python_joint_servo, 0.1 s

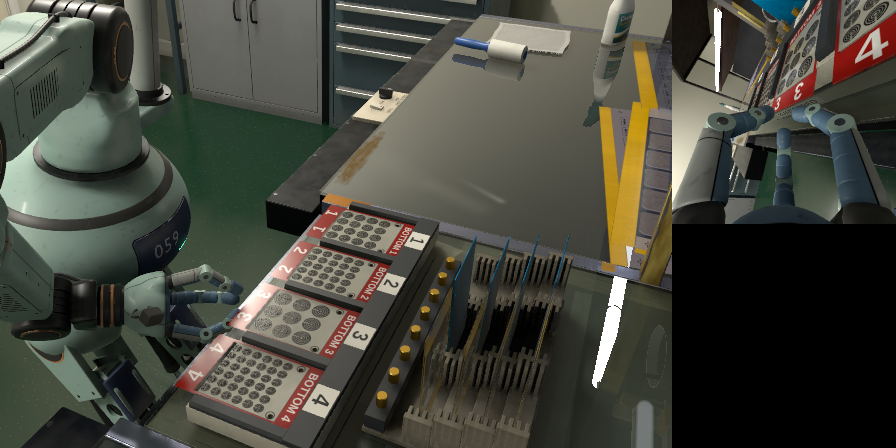R joints 70 77 133 78 79 -33, 223 -77 810, 80 58 -17, -14 -10 -99, 24, tips 0 -21 146, 17 10 146, -17 10 146. Torso joints 284. Base. Camera 613 -677 1428, -29 77 -57, 93 36 1
arm.servo_j([1.220, 1.336, 2.318, 1.366, 1.383, -0.578])
arm.gripper.move(0.024)
arm.move_thumb(0.000, -0.021, 0.146)
arm.move_index(0.017, 0.010, 0.146)
arm.move_middle(-0.017, 0.010, 0.146)
torso.move(0.284)
base.move(0.000, 0.000, 0.000)

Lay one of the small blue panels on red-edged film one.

arm.servo_j([1.269, 1.277, 2.340, 1.249, 1.339, -0.614])
arm.gripper.move(0.025)
arm.move_index(0.017, 0.010, 0.147)
arm.move_middle(-0.018, 0.010, 0.146)
